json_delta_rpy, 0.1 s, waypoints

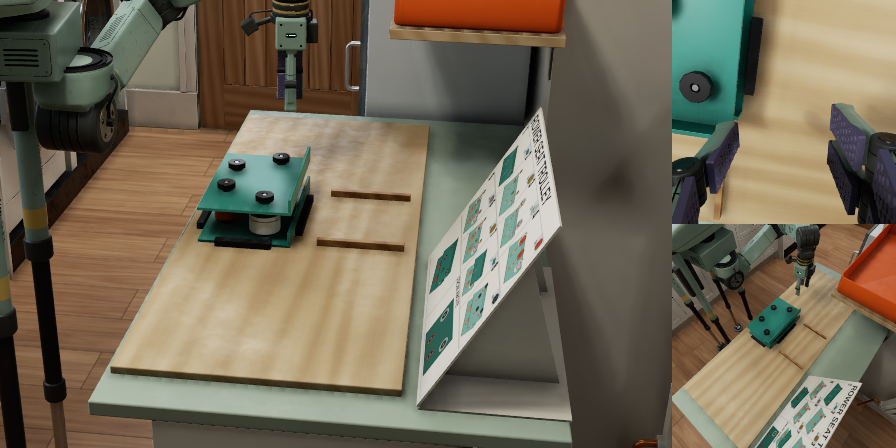R 581 111 169, 0 0 -100, -4 100 0, 60. Base. Camera 617 -1783 796, 2 91 -42, 100 -2 2

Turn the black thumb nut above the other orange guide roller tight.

{"arm": {"position": {"x": 0.4, "y": -0.8, "z": -1.9}, "rotation": {"roll": 0.3, "pitch": -0.2, "yaw": -0.2}}, "base": {"forward": 0.4, "left": 0.2, "turn_left": 0.0}}
